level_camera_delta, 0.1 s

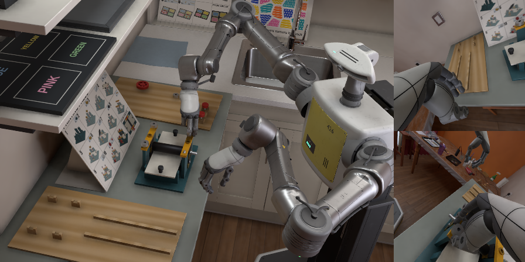R 45 1093 1464, 0 100 1, 1 1 -100, 22, tips 16 32 134, 25 71 135, 6 69 134, -11 45 61. L 120 1052 1135, 0 100 1, 96 0 30, 30, tips 15 -28 134, 25 -74 135, 7 -73 135, -11 -74 131. Base. Camera 1235, 4 60 80, 100 -6 0

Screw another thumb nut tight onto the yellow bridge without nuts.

R499499499500449499502t500498501i500502500m500501500r500501499 L500500500500500500499t500500500i499499500m500501500r500500500 B500500500
